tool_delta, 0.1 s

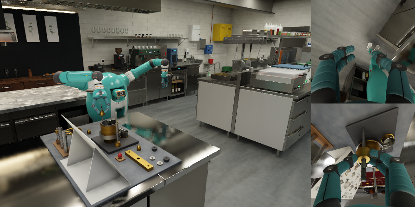R -350 449 1264, 14 93 -35, 90 3 43, 24, tips 0 -21 145, 12 23 146, -12 18 146. L 87 440 1985, -1 100 1, -40 0 -92, 40, tips 0 29 145, 12 -28 146, -12 -28 146. Base. Camera 658, 0 30 95, 100 0 0

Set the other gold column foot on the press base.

R511501525499493499484t500515494i500486496m500490497 L500500500500500500501t500500500i500500500m500500500
